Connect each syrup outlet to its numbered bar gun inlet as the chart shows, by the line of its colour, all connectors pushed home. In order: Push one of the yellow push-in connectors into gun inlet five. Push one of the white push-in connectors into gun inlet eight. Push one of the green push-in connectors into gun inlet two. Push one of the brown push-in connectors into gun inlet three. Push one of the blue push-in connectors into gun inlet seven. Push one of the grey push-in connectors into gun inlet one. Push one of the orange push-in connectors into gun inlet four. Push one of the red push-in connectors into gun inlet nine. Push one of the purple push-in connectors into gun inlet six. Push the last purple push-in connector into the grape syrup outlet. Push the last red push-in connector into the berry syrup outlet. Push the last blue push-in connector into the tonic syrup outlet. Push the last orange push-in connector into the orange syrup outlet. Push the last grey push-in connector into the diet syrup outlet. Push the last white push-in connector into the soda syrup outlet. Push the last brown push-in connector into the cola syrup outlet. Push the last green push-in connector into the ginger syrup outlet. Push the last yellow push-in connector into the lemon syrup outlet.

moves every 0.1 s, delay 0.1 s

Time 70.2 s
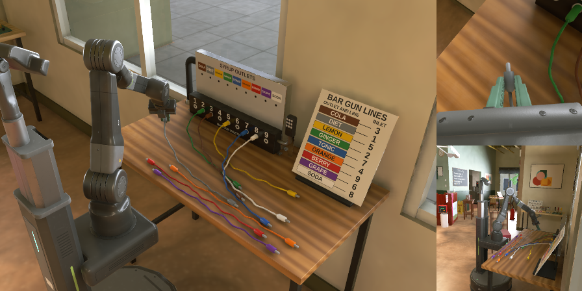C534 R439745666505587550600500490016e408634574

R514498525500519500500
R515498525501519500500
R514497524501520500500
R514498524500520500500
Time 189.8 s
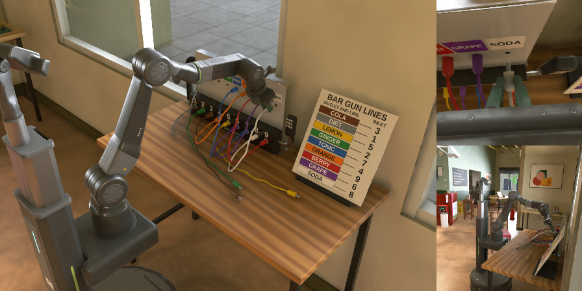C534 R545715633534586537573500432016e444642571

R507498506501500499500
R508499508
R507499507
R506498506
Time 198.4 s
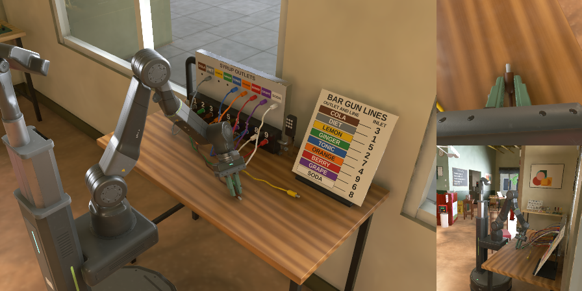C534 R514762558526586457415500447016e445640565

R496493500
R493484502
R487471507500498500500
R484460511500496500500
R487452509500492500500
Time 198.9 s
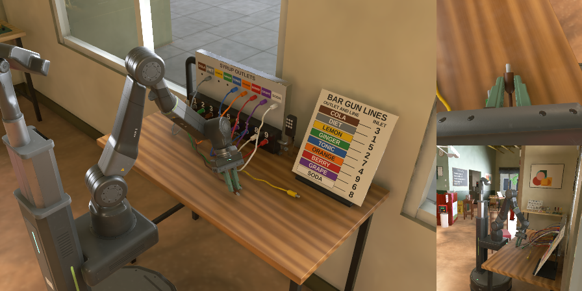C534 R510753561527586458416500446016e434635561

R494449506500488500500
R496450509500485500500
R495453517500483500500
R491461528500482500500
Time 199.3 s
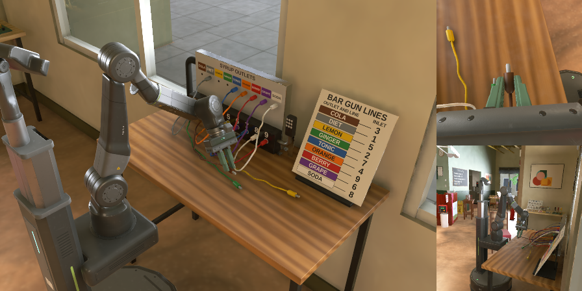C534 R507732565535586464428500431016e417630551

R488470538500482500500
R486479544500482500500
R485486548500482500500
R484492549501481500500
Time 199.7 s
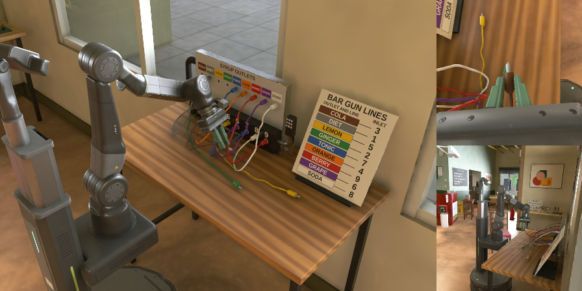C534 R501720581544586474449500414016e410628548

R483495550501481501500
R483496550501482501500
R483496551500482500500
R483496551500481500500
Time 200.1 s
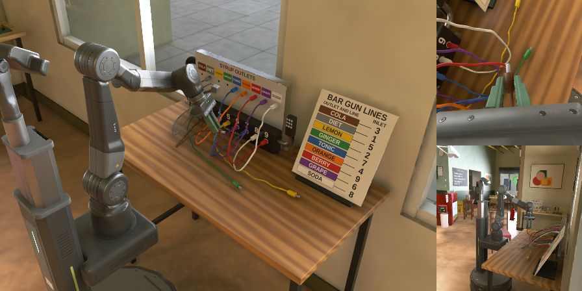C534 R494717603549586487475500403016e408629550

R483496550501481500500
R483496550501481500500
R482496551501481500500
R482496551501482501500
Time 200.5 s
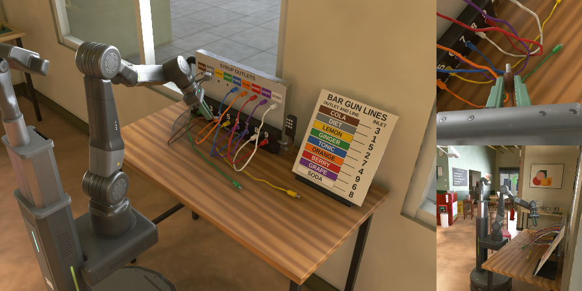C534 R486715625551586501503500400016e409629555

R482496550501482501500
R482495550500481500500
R482495550500481500500
R482495549501482500500
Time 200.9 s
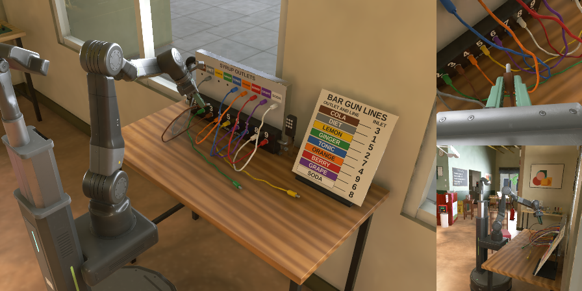C534 R477713647548586515530499405016e409631563

R482495549501482500500
R481495549501481500500
R481495549501482501500
R481495549500483500500
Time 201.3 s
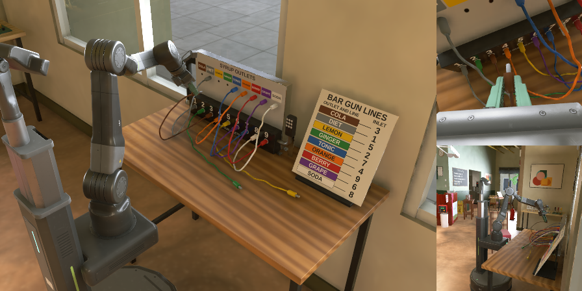C534 R469711668542586528555500417016e409634573

R482495550500484500500
R484497550501488500500
R490499550501492500500
R502504547
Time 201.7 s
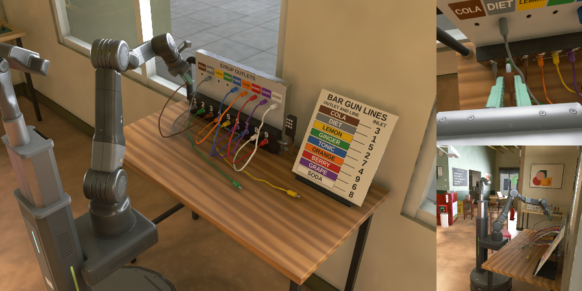C534 R461710690536586536571500429016e410640587

R513509541501498500500
R516509529
R513506516
R507502505
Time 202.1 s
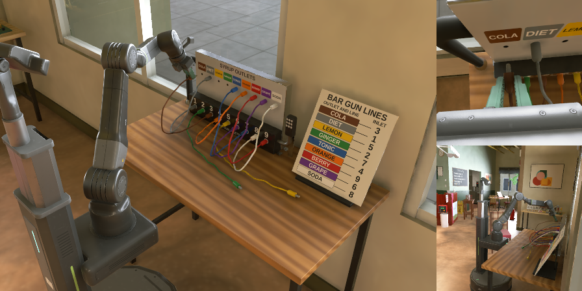C534 R466714706535586537573500432016e413648600

hold
hold
R500499499
R501499500
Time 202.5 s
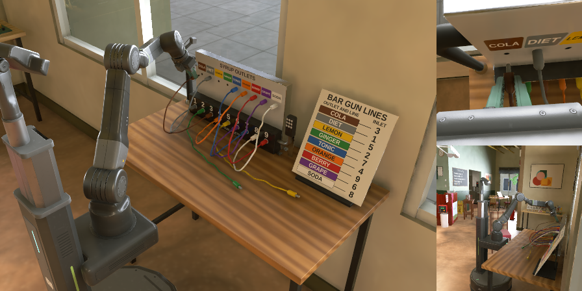C534 R467714707535586537573500432016e414648601

R503499502499500501500
R506500505
R508500507
R508499506
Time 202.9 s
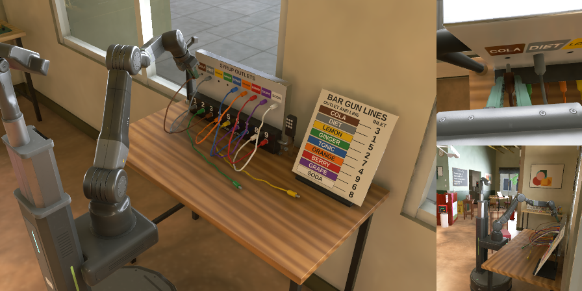C534 R469714710534587536573500432016e415650604

R507498506
R506498506
R507499505
R508499506
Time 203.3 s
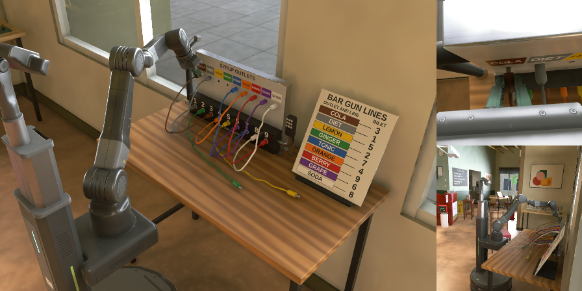C534 R472714713534587536573500432016e417653607

R507499506
R508499506
R507499506
R504499503
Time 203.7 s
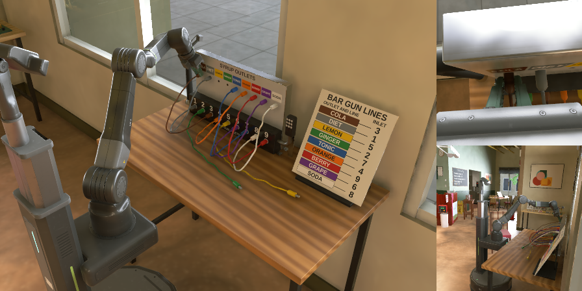C534 R473714714533588535573500432016e418655609

R501499500
R499499497
R499499497
R499499497
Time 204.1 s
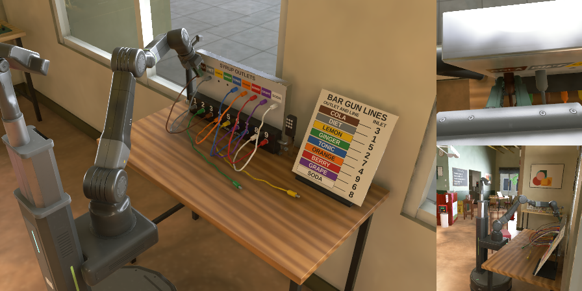C534 R473714714534587537573500432016e417654608

hold
hold
R500499498
R500499499500500500511
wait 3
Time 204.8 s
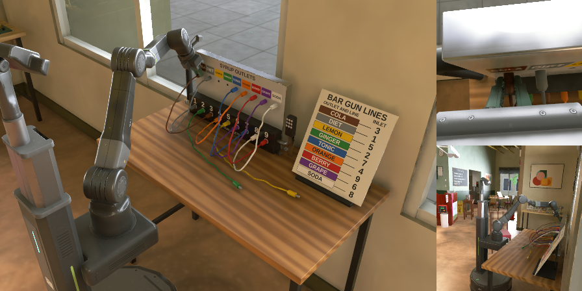C534 R473714714534587537573500432027e417654608

R500497498
R498491496
R494485491
R485481480
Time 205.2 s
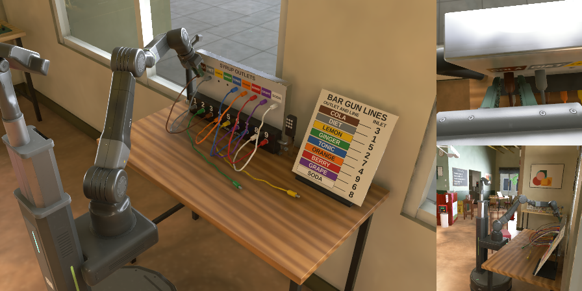C534 R472712713534587537573500432027e416652606

R480481468
R488487456500502500500
R502496449499505500500
R513502447499509501500
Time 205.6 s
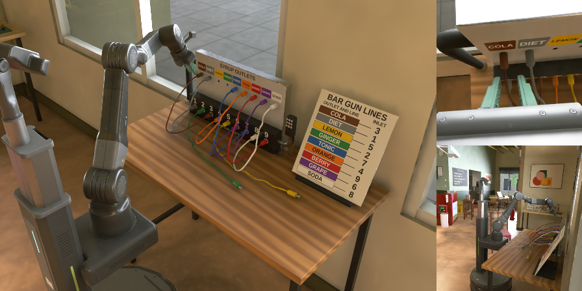C534 R467706698535586536572500430027e413641590

R517504447500512501500
R519504447500515500500
R520504447499516500500
R520504447499516500500
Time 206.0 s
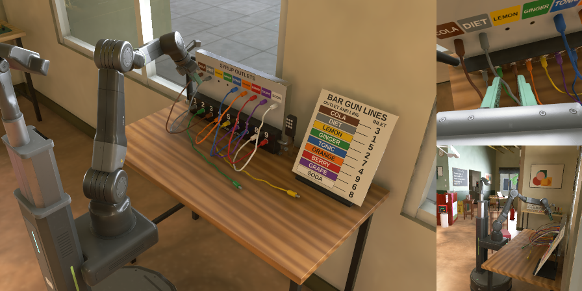C534 R475708676541587529557500418027e413635577

R520504447500517500503
R519504447500517500500
R519504447499517500500
R519504447499517500500
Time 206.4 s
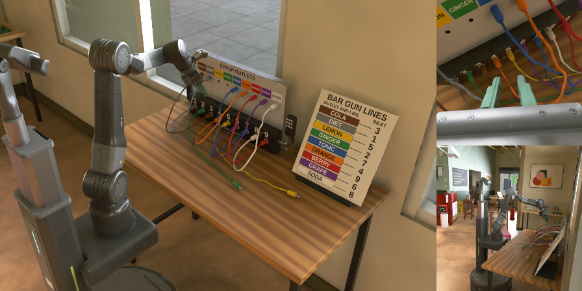C534 R484710653546587518536500407028e412632566

R519505447499517499500
R519505447500517499500
R519504448500516500500
R519504448499516500500
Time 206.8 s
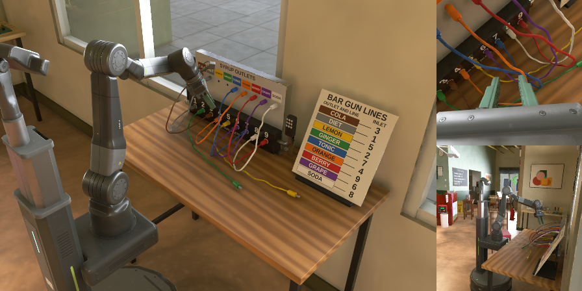C534 R493713631550587506511500401030e412630558

R518505448499517500500
R518505447500517500500
R518504447500517500503
R518505448499517500500
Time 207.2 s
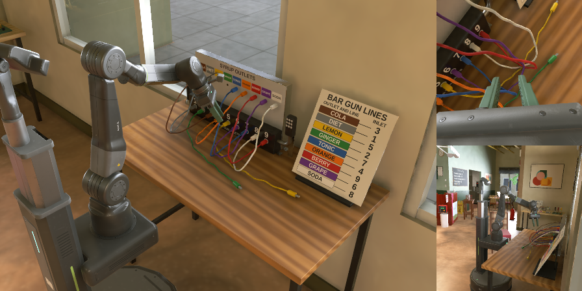C534 R501715608549587493486500401030e412629553

R517509449499517500500
R517515450499517500500
R516522453499516499500
R513531460499515499500
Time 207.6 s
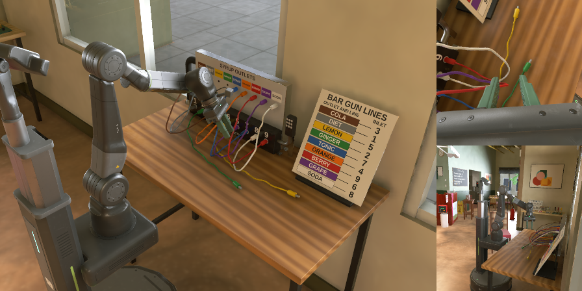C534 R509720586545587481462500408033e415629552

R510540468500515500500
R506546479500512500500
R503546488499507500500
R501536495499504500500
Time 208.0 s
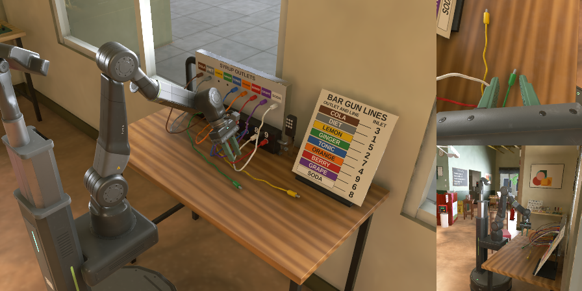C534 R513738574541587472445500417033e426632558

R500523498
R499511499
R499503500
hold
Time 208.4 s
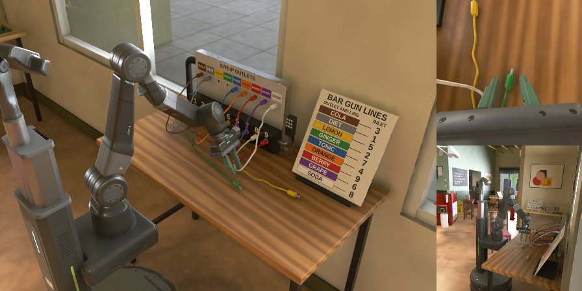C534 R513747573540587471443499418033e430634561

hold
R500505500
R500512499
R501521499501499499500
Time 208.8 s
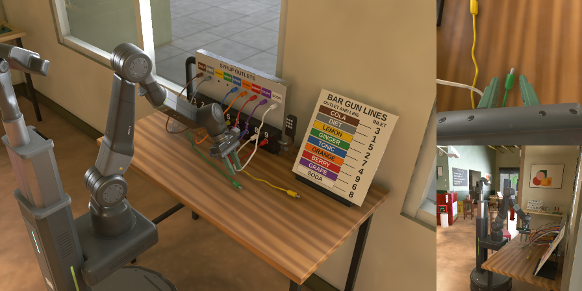C534 R513750573540587471443499418033e432635562

R502525499
R502523499
R501517500
R500513500
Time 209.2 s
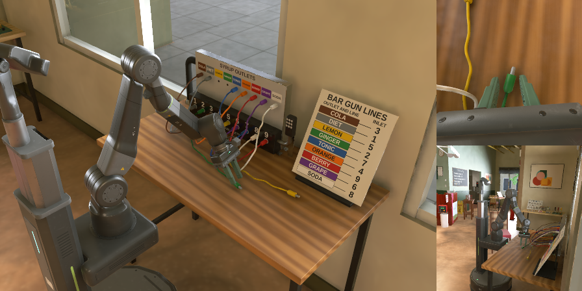C534 R515759573541587472444500417033e438638566

R499510500
R499506500
hold
hold
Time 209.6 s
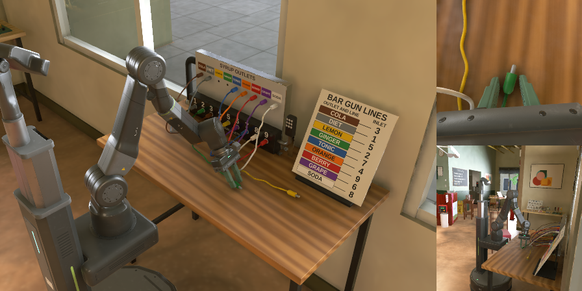C534 R514762573541587472444500417033e441639567

R499499499500500500467
hold
hold
hold
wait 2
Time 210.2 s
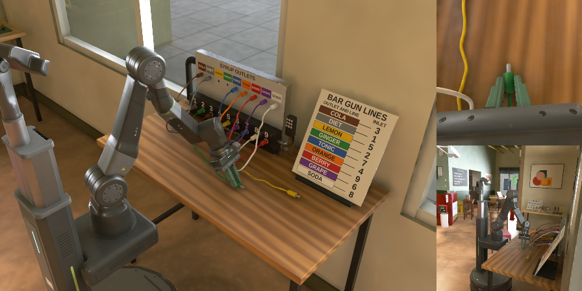C534 R514762573541587472444500417016e440639567

hold
hold
R493495496
R484490493
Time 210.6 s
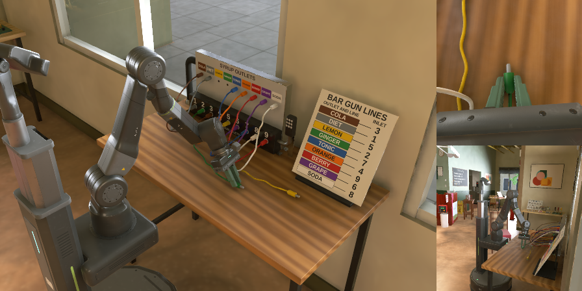C534 R513762573541587472443500418016e439638566

R471483494500497500500
R461477497500493500500
R460468503500489500500
R466461509500485500500
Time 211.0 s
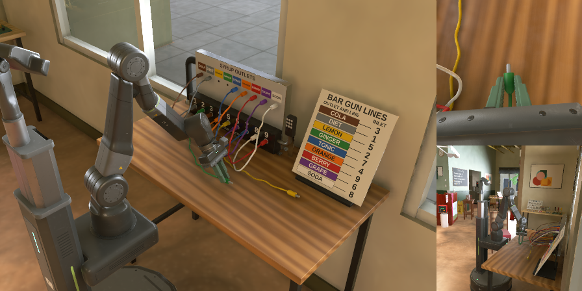C534 R499752572544586476452500412016e423631557

R479455513500482501500
R491451515500481501500
R497452523500481500500
R499456532500481500500
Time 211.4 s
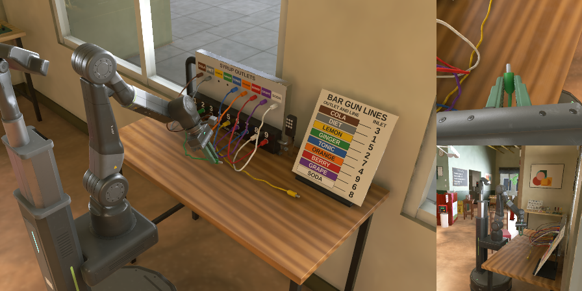C534 R493732579549586489478500403016e404628542

R499465541500481500500
R498473547500480500500
R498480552500480500500
R498485554500481501500
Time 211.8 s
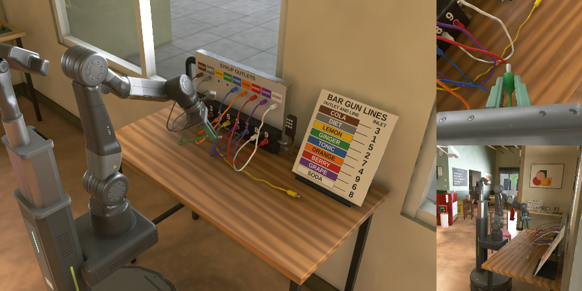C534 R492719598550586503507500400016e403628541

R498490556500481501500
R497492556501480500500
R497493556501480500500
R497492555501481500500
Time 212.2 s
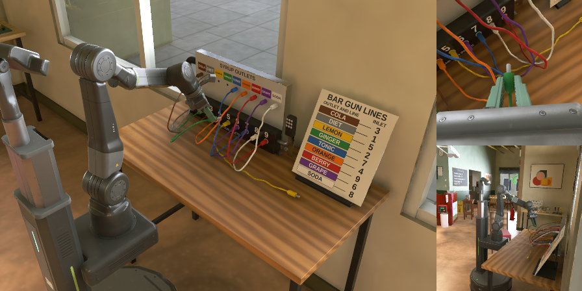C534 R490715622547587517535499406016e407628549

R497493555501481500500
R496493555501481500500
R496493555500481500500
R496492555500481500500
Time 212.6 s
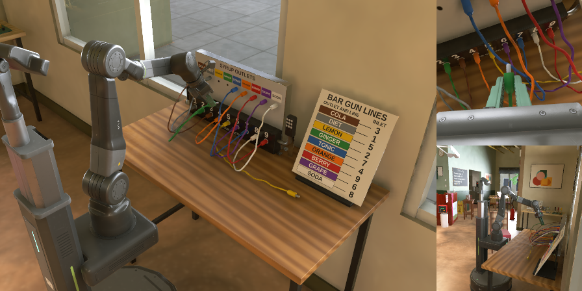C534 R488712646540587529560499420016e412630560

R499494555501484500500
R503497554501489500500
R512503550500494500500
R519508544500497500500
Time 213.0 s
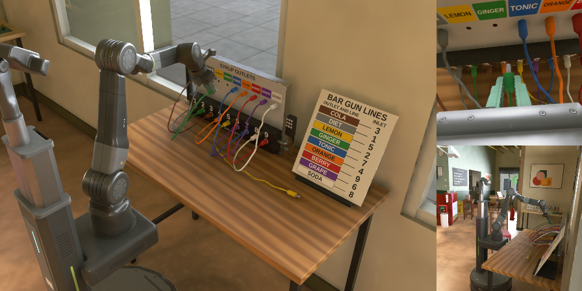C534 R490711670534587536573499432016e419636576

R519509531
R514506517
R507502506
hold
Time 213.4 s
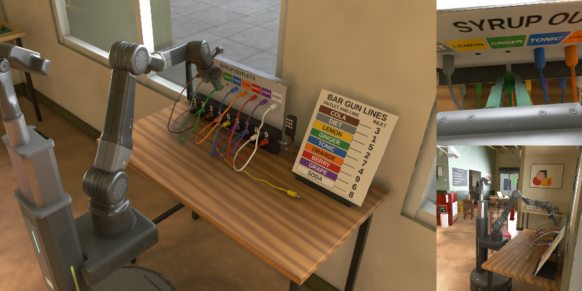C534 R496714680534587536574499433016e424641586

hold
hold
hold
hold
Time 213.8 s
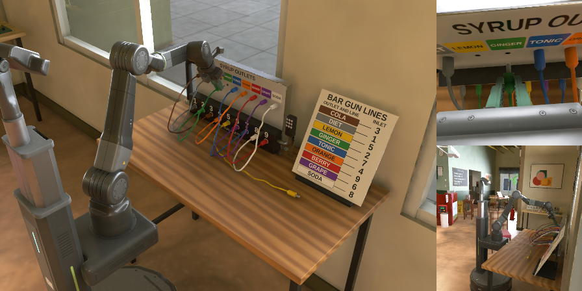C534 R496714680534587536574499433016e424641586

R500499498
hold
hold
hold
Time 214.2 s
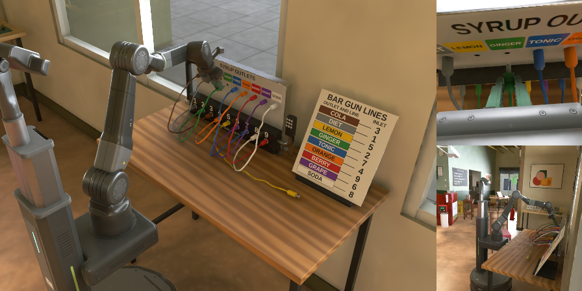C534 R496714679534587536574499433016e424641586

R503499503501500500500
R507500507
R508500508
R507499506
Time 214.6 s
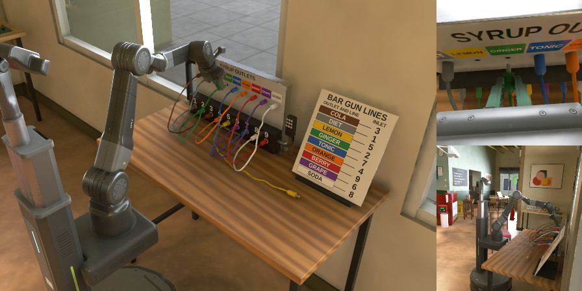C534 R498715682534587537574500433016e425643588

R506498506
R507499506
R507499506
R507499507
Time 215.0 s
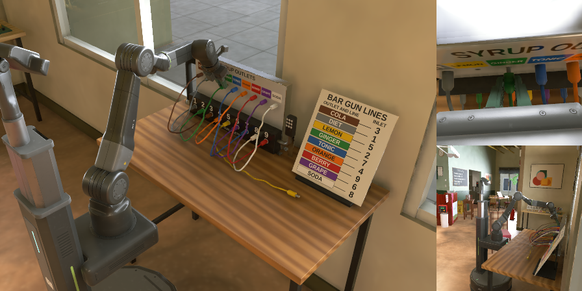C534 R501714685534587537574500433016e427645591

R507499506
R507499507
hold
hold
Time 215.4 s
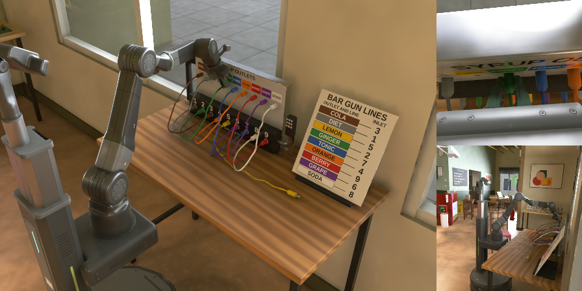C534 R502714686533587536574500432016e429646593

R501499501
R498499498
R498499497
hold
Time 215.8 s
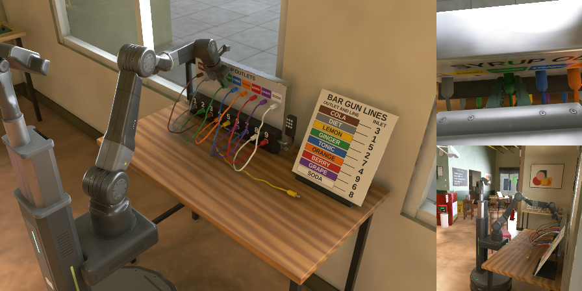C534 R502715686534586537574500433016e428645592

hold
R499498498
R500499499500500500511
hold
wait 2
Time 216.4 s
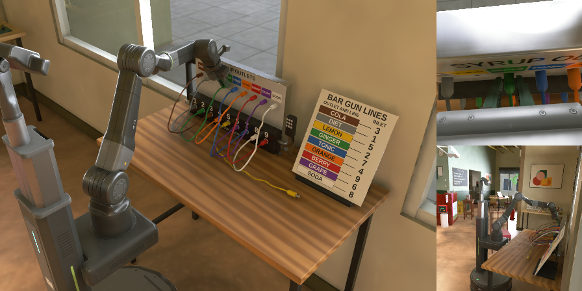C534 R502715686534586537574500433027e428645592

R499498499
R497492497
R493485492
R485480481
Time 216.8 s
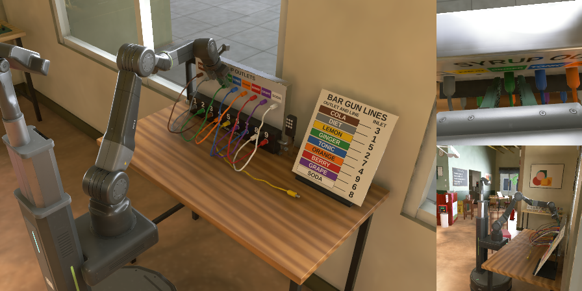C534 R501712685534586537574500433027e427644590

R481481469
R493487457500503500500
R509496451500506501500
R521501451500510501500
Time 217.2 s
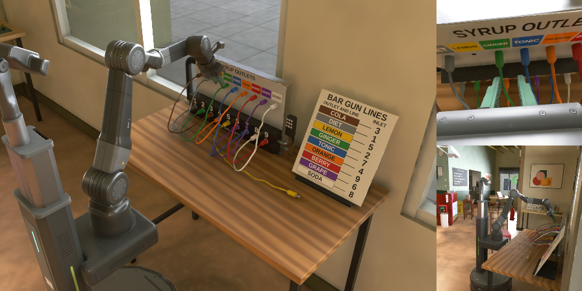C534 R499706668535586536571500430027e422637577

R527502452499514500500
R529502452499517500500
R529503452500518500500
R529503452500519500500
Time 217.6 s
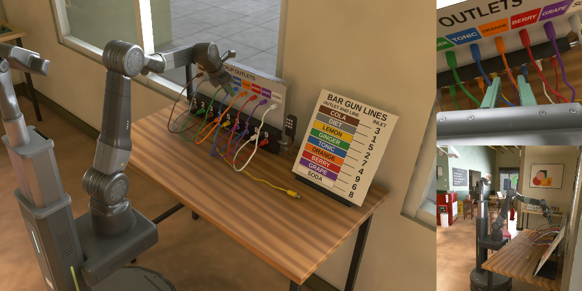C534 R511708648542587527553501415027e423634570

R529502452500519500500
R528503452499519500500
R528503452499519500500
R528504452499519500500
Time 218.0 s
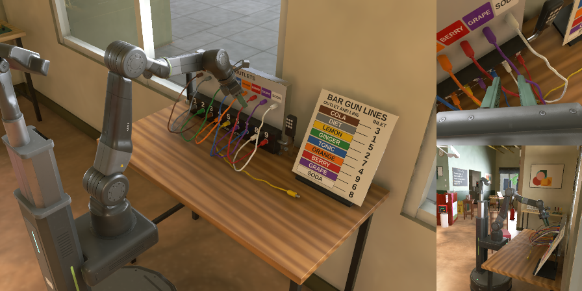C534 R524709628548587514527501404027e426634566

R528504452500519499500
R527506453500518499500
R526509454500518500500
R526514454499519500500
